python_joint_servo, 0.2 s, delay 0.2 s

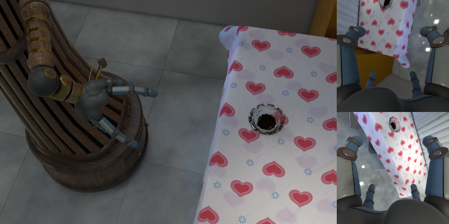R joints 81 -33 -22 125 34 -83 4, 458 -341 1067, 71 18 -68, 33 -94 10, 195, tips 0 -110 179, 109 0 179, 0 109 179, -109 0 179. L joints 5 -8 11 113 31 -81 35, 588 252 1061, 49 -37 -79, -65 -76 -4, 187, tips 0 103 179, 103 0 179, 0 -103 179, -103 0 179. Torso joints 690. Camera 814 -973 2276, -17 47 -87, 97 22 -7
right.servo_j([1.406, -0.582, -0.378, 2.186, 0.598, -1.453, 0.063])
right.gripper.move(0.195)
right.move_thumb(0.000, -0.110, 0.179)
right.move_index(0.109, 0.000, 0.179)
right.move_middle(0.000, 0.109, 0.179)
right.move_ring(-0.109, 0.000, 0.179)
left.servo_j([0.079, -0.147, 0.196, 1.976, 0.542, -1.414, 0.610])
left.gripper.move(0.187)
left.move_thumb(0.000, 0.103, 0.179)
left.move_index(0.103, 0.000, 0.179)
left.move_middle(0.000, -0.103, 0.179)
left.move_ring(-0.103, 0.000, 0.179)
torso.move(0.690)

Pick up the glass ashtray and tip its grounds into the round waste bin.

left.servo_j([0.014, -0.082, 0.076, 1.942, 0.433, -1.343, 0.976])
left.gripper.move(0.158)
left.move_thumb(0.000, 0.091, 0.179)
left.move_index(0.085, 0.000, 0.179)
left.move_middle(0.000, -0.085, 0.179)
left.move_ring(-0.085, 0.000, 0.179)
